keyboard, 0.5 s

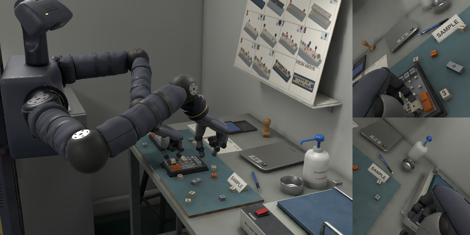R 94 571 1194, -8 100 -3, 90 9 43, 12, tips 15 28 124, 15 66 126, 6 43 74, -10 40 66, -21 39 60. L -9 731 1480, 3 100 0, -93 3 -37, 5, tips 15 -32 124, 16 -61 125, 7 -44 73, -10 -40 64, -21 -39 58. Base. Camera 793, 0 36 93, 100 -1 0

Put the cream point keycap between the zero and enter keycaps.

R> x1 L> a1 f4 w1 i1 x2
